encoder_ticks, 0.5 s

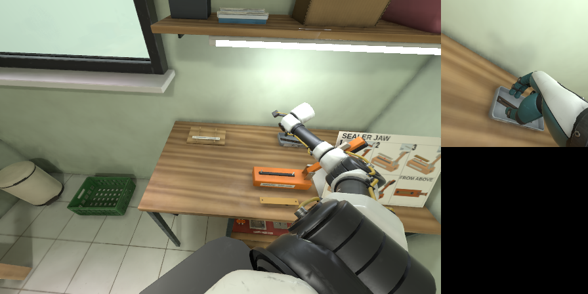R joints 5 63 73 34 -56 43, 404 -721 886, -2 -8 -100, 66 -75 4, 27, tips 15 26 125, 24 67 125, 6 68 125, -10 41 65, -21 39 59. Torso joints 349. Base. Head -34 45. Camera 74 -52 1450, 56 -39 -73, -56 -83 2
2107,2762,2879,2435,1411,2533,27,15,26,125,24,67,125,6,68,125,-10,41,65,-21,39,59,349,0,0,2048,1660,2561

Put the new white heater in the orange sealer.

2242,2568,2987,2235,1235,2526,27,15,25,125,24,67,125,6,68,125,-10,40,66,-21,39,59,348,0,0,2048,1662,2562
